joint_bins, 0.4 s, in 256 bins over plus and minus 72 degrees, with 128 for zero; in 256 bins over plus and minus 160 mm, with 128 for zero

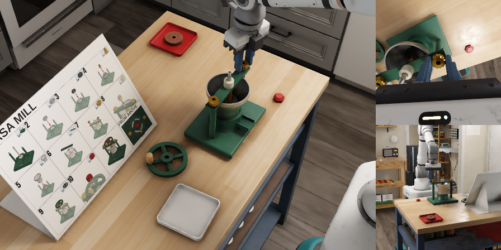R joints 11 14 103 0 64 -170, 532 -88 178, 0 0 -100, -35 -94 -1, 26. Torso joints 442. Base. Camera 142 834 1116, 33 -55 -77, -86 -52 0

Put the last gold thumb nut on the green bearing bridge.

128 128 128 128 128 190 33 128 128 128 128
